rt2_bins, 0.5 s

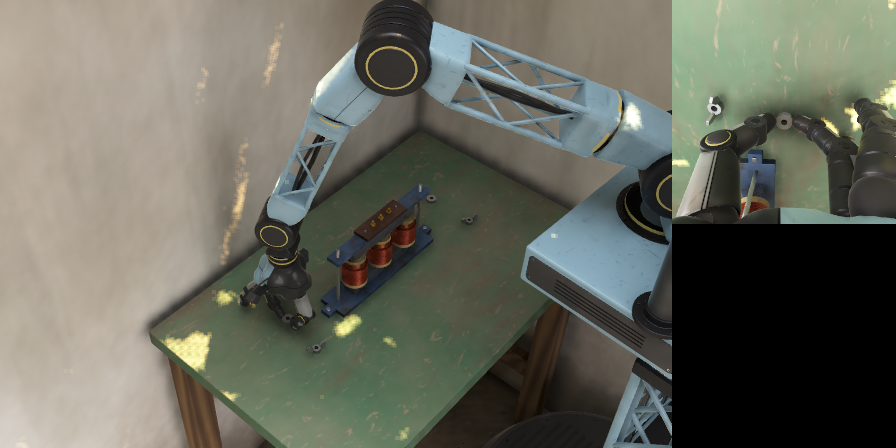R 601 400 825, 0 0 -100, 100 7 0, 20, tips 0 -22 176, 30 99 174, 0 21 178, -30 96 176. Camera -344 1143 2269, 52 -49 -70, -69 -72 -1

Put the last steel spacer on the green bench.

0 128 128 127 128 128 128 218 128 124 128 128 128 129 128 134 129 128 127 129
